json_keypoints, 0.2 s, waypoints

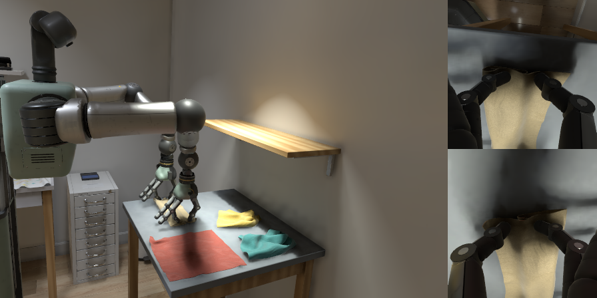R 502 -46 19, -3 -1 -100, -100 -8 3, 29, tips 0 -24 145, 23 101 131, 0 23 146, -23 101 131. L 485 181 19, -2 0 -100, 100 8 -2, 30, tips 0 25 145, 23 -100 131, 0 -23 146, -23 -101 131. Base. Camera 135 -1128 560, 42 88 -22, 91 -41 7
{"right": {"points": [505.4, -45.3, 139.4, 526.5, -44.3, 18.7, 477.3, -48.2, 20.2], "thumb": [0.0, -24.4, 145.0], "index": [23.0, 101.0, 130.7], "middle": [0.0, 22.7, 146.2], "ring": [-23.0, 100.9, 130.7]}, "left": {"points": [487.6, 180.8, 139.3, 509.8, 183.1, 18.8, 460.1, 178.9, 19.9], "thumb": [0.0, 24.7, 144.6], "index": [23.0, -100.4, 131.2], "middle": [0.0, -22.8, 146.1], "ring": [-23.0, -100.8, 130.8]}, "base": [0.0, 0.0, 0.000]}

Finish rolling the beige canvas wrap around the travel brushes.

{"right": {"points": [505.3, -47.7, 137.3, 526.5, -45.1, 16.7, 477.5, -48.6, 18.0], "thumb": [0.0, -23.6, 145.0], "index": [23.0, 103.4, 128.3], "middle": [0.0, 22.7, 146.5], "ring": [-23.0, 103.0, 129.5]}, "left": {"points": [487.4, 181.0, 135.9, 509.8, 183.7, 15.5, 460.3, 179.1, 16.4], "thumb": [0.0, 24.9, 144.7], "index": [23.0, -103.4, 128.2], "middle": [0.0, -23.3, 146.4], "ring": [-23.0, -102.7, 129.8]}, "base": [0.0, 0.1, 0.000]}
